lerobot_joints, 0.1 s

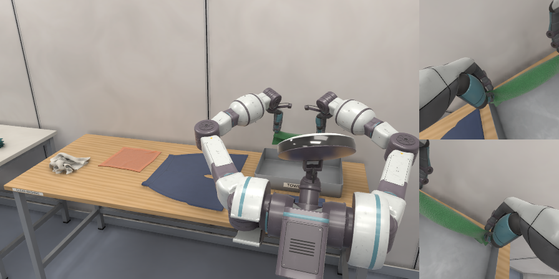R joints 139 19 -87 68 70 -77 50, 979 -4 1021, 0 0 -100, 100 0 0, 5, tips 22 47 152, 30 71 153, 6 74 154. L joints -38 142 89 73 77 -70 38, 980 231 1023, 0 -1 -100, -100 0 0, 4, tips 23 -48 151, 30 -72 153, 6 -73 153. Torso joints 251. Base. Camera -962 -27 1799, 87 30 -40, 31 -95 -2
{"right_j1.pos": 139.3, "right_j2.pos": 19.0, "right_j3.pos": -86.5, "right_j4.pos": 67.9, "right_j5.pos": 69.7, "right_j6.pos": -76.8, "right_j7.pos": 50.3, "right_grip.pos": 4, "right_thumb_x.pos": 22.2, "right_thumb_y.pos": 46.9, "right_thumb_z.pos": 151.8, "right_index_x.pos": 30.0, "right_index_y.pos": 70.7, "right_index_z.pos": 153.1, "right_middle_x.pos": 5.7, "right_middle_y.pos": 73.5, "right_middle_z.pos": 153.7, "left_j1.pos": -38.1, "left_j2.pos": 141.9, "left_j3.pos": 89.0, "left_j4.pos": 73.1, "left_j5.pos": 77.1, "left_j6.pos": -70.2, "left_j7.pos": 37.6, "left_grip.pos": 4, "left_thumb_x.pos": 23.5, "left_thumb_y.pos": -48.0, "left_thumb_z.pos": 150.8, "left_index_x.pos": 30.1, "left_index_y.pos": -72.3, "left_index_z.pos": 152.8, "left_middle_x.pos": 5.8, "left_middle_y.pos": -73.1, "left_middle_z.pos": 152.7, "t1.pos": 251.3, "forward.pos": 0.0, "left.pos": 0.0, "turn_left.pos": 0.0}

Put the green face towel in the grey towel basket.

{"right_j1.pos": 139.3, "right_j2.pos": 19.0, "right_j3.pos": -86.5, "right_j4.pos": 68.0, "right_j5.pos": 69.7, "right_j6.pos": -76.9, "right_j7.pos": 50.3, "right_grip.pos": 0, "right_thumb_x.pos": 23.2, "right_thumb_y.pos": 55.9, "right_thumb_z.pos": 148.8, "right_index_x.pos": 29.7, "right_index_y.pos": 66.5, "right_index_z.pos": 152.0, "right_middle_x.pos": 5.9, "right_middle_y.pos": 70.1, "right_middle_z.pos": 152.6, "left_j1.pos": -38.0, "left_j2.pos": 141.9, "left_j3.pos": 89.0, "left_j4.pos": 73.1, "left_j5.pos": 77.2, "left_j6.pos": -70.2, "left_j7.pos": 37.6, "left_grip.pos": 0, "left_thumb_x.pos": 22.8, "left_thumb_y.pos": -53.0, "left_thumb_z.pos": 148.9, "left_index_x.pos": 29.9, "left_index_y.pos": -67.7, "left_index_z.pos": 151.2, "left_middle_x.pos": 5.8, "left_middle_y.pos": -72.3, "left_middle_z.pos": 152.4, "t1.pos": 251.3, "forward.pos": 1.9, "left.pos": -7.6, "turn_left.pos": -0.1}
